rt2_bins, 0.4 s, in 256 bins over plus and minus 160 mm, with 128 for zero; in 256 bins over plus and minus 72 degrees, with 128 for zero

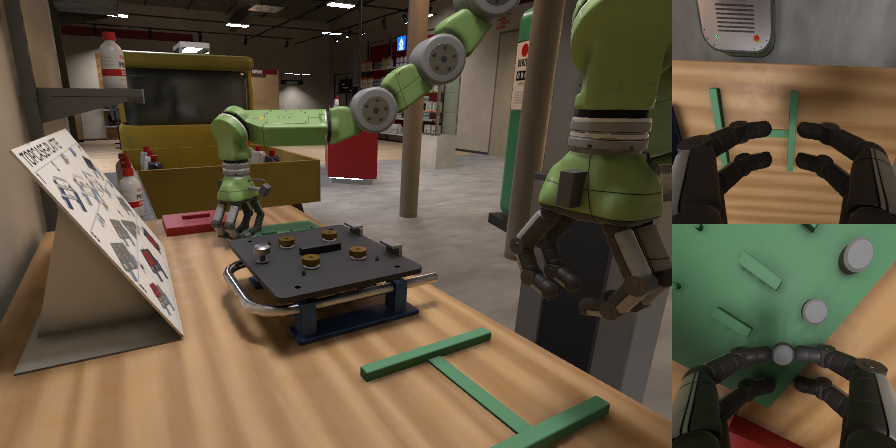R 585 -403 -3, 0 0 -100, 81 59 0, 20, tips 18 -18 130, 18 17 130, -18 18 130, -18 -17 129. L 433 310 113, 0 0 -100, -1 100 0, 24, tips 18 20 131, 18 -20 131, -18 -20 131, -18 20 130. Base. Camera 818 536 302, -44 -85 -28, -89 46 0

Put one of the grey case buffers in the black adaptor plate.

0 129 135 140 128 128 128 250 128 131 127 128 124 127 128 124 127 128 132 127 128 128 128 128 128 128 206 128 128 128 128 128 128 128 128 128 128 128 128 128 128 128
